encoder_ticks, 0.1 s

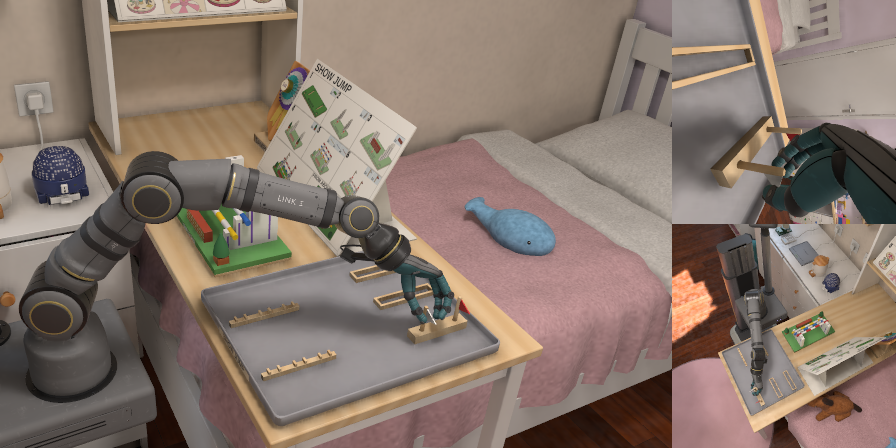R joints 25 31 3 75 -27 29 -14, 591 -281 64, -2 -55 -83, 100 -5 1, 18, tips 13 26 104, 20 56 105, 5 57 105. Torso joints 348. Base. Camera -56 -993 796, 46 73 -52, 87 -49 7
2334,2403,2077,2899,1744,2381,1887,18,13,26,104,20,56,105,5,57,105,348,0,0,2048

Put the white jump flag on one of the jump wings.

2335,2405,2077,2900,1744,2376,1888,15,13,28,104,20,54,105,5,55,105,348,0,0,2048
